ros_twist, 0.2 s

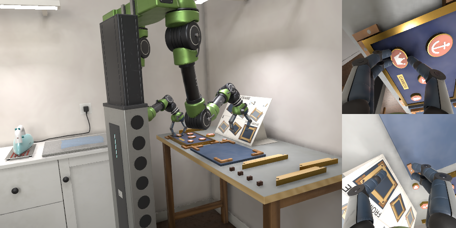R 535 -115 942, 0 1 -100, -84 54 1, 54, tips 0 -36 145, 12 35 146, -12 35 146. L 392 307 873, -1 0 -100, 80 -60 -1, 32, tips 0 27 145, 12 -24 146, -12 -21 147. Base. Camera -621 -1159 1292, 54 83 -15, 83 -56 -6

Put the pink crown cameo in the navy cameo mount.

right_twist: {linear: {x: 0.000, y: 0.000, z: 0.000}, angular: {x: 0.00, y: 0.00, z: 0.00}}
right_gripper: {position: 0.054}
right_thumb: {thumb_x: 0.000, thumb_y: 0.000, thumb_z: 0.000}
right_index: {index_x: 0.000, index_y: 0.000, index_z: 0.000}
right_middle: {middle_x: 0.000, middle_y: 0.000, middle_z: 0.000}
left_twist: {linear: {x: 0.001, y: 0.004, z: 0.006}, angular: {x: 0.00, y: 0.00, z: 0.00}}
left_gripper: {position: 0.036}
left_thumb: {thumb_x: 0.000, thumb_y: 0.023, thumb_z: 0.001}
left_index: {index_x: 0.000, index_y: -0.023, index_z: 0.000}
left_middle: {middle_x: 0.000, middle_y: -0.018, middle_z: -0.003}
cmd_vel: {linear: {x: 0.000, y: 0.000}, angular: {z: 0.00}}
